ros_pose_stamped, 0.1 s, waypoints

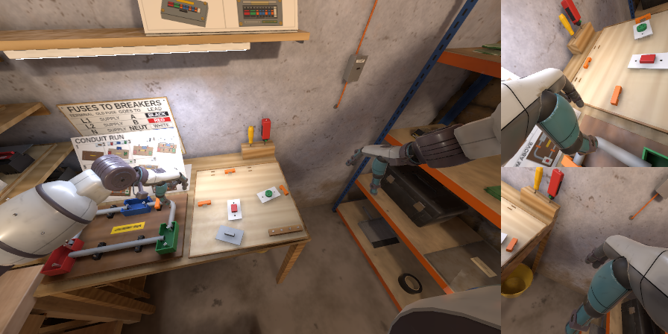R 501 -480 1064, 0 0 -100, 100 0 0, 119, tips 21 -14 152, 30 130 154, 6 130 155. L 591 239 958, 0 1 -100, -77 64 0, 43, tips 21 -14 153, 21 -101 154, 9 -55 92. Base. Head -8 45. Camera 140 -11 1526, 70 -10 -71, -14 -99 0
right_pose: {position: {x: 0.5005, y: -0.4802, z: 1.0635}, orientation: {x: 0.707, y: 0.707, z: 0.000, w: 0.000}}
right_gripper: {position: 0.1190}
right_thumb: {thumb_x: 0.0213, thumb_y: -0.0135, thumb_z: 0.1519}
right_index: {index_x: 0.0300, index_y: 0.1296, index_z: 0.1536}
right_middle: {middle_x: 0.0057, middle_y: 0.1303, middle_z: 0.1545}
left_pose: {position: {x: 0.5912, y: 0.2391, z: 0.9577}, orientation: {x: -0.424, y: 0.905, z: 0.003, w: 0.004}}
left_gripper: {position: 0.0434}
left_thumb: {thumb_x: 0.0210, thumb_y: -0.0142, thumb_z: 0.1530}
left_index: {index_x: 0.0209, index_y: -0.1013, index_z: 0.1543}
left_middle: {middle_x: 0.0086, middle_y: -0.0548, middle_z: 0.0924}
base: {forward: 0.0000, left: 0.0000, turn_left: 0.000}
head: {pan: -0.136, tilt: 0.784}

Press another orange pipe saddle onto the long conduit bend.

right_pose: {position: {x: 0.5005, y: -0.4803, z: 1.0634}, orientation: {x: 0.707, y: 0.707, z: 0.000, w: 0.000}}
left_pose: {position: {x: 0.5892, y: 0.2180, z: 0.9577}, orientation: {x: -0.344, y: 0.939, z: 0.001, w: -0.002}}
left_gripper: {position: 0.0433}
left_thumb: {thumb_x: 0.0219, thumb_y: -0.0143, thumb_z: 0.1531}
left_index: {index_x: 0.0209, index_y: -0.1012, index_z: 0.1544}
left_middle: {middle_x: 0.0087, middle_y: -0.0548, middle_z: 0.0925}
base: {forward: 0.0001, left: -0.0002, turn_left: 0.000}
